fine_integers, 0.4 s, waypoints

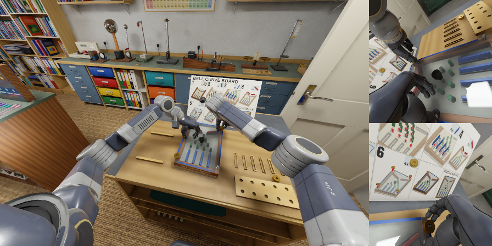R 680 -76 77, 1 0 -100, 77 -64 1, 35, tips 13 20 124, 23 70 126, 6 70 125, -10 41 66, -22 39 57. L 576 87 74, 0 0 -100, -44 90 1, 30, tips 15 -26 124, 23 -70 125, 6 -71 125, -10 -41 65, -21 -39 58. Base. Camera 115 17 564, 74 16 -65, 21 -98 0
68020,-7630,7663,28375,13391,134,3519,1343,1995,12425,2320,7001,12595,577,7027,12513,-1011,4059,6559,-2193,3941,5740,57565,8684,7448,7057,-30585,-83,2976,1519,-2573,12380,2308,-6977,12478,627,-7120,12465,-980,-4070,6455,-2145,-3911,5827,0,0,0

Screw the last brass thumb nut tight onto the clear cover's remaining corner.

68084,-7549,7601,28370,13427,111,2957,1543,2495,12425,2320,6911,12599,606,6877,12500,-1024,4068,6515,-2090,3939,5917,57447,8884,6362,7020,-30541,-345,3302,1498,-2339,12415,2363,-7005,12545,631,-7177,12491,-983,-4071,6464,-2119,-3913,5835,21,1,3
